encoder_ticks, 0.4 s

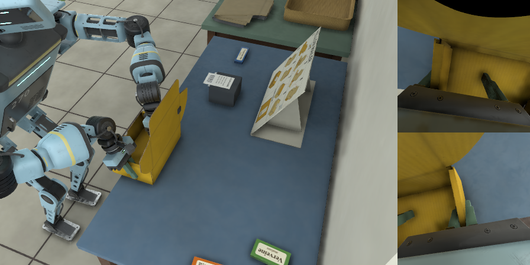R joints 122 31 -100 102 63 -74 78, 591 -125 813, 43 -1 -90, -2 -100 0, 9. L joints 122 19 -100 82 -98 74 -118, 603 72 795, 18 -3 -98, -4 -100 3, 88. Torso joints 326. Base. Camera 1040 -701 1755, -24 64 -73, 94 35 -1
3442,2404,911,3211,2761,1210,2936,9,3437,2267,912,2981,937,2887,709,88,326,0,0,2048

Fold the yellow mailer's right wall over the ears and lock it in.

3430,2398,908,3201,2754,1213,2941,6,3463,2313,886,3091,844,2870,808,85,325,0,0,2048
